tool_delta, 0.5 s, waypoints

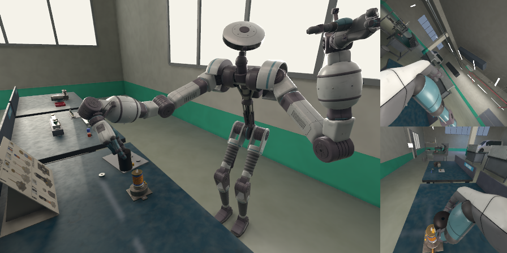R -305 431 801, 45 88 15, 30 2 -95, 34, tips 21 20 153, 22 93 154, 9 56 79. L 407 -73 602, -89 2 -46, -46 13 88, 119, tips 21 13 152, 30 -130 154, 6 -130 154. Base. Camera 667, 0 35 94, 100 0 0

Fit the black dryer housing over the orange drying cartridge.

R531500523500499499485t501520496i503480496m500500500 L501501500 B500500500
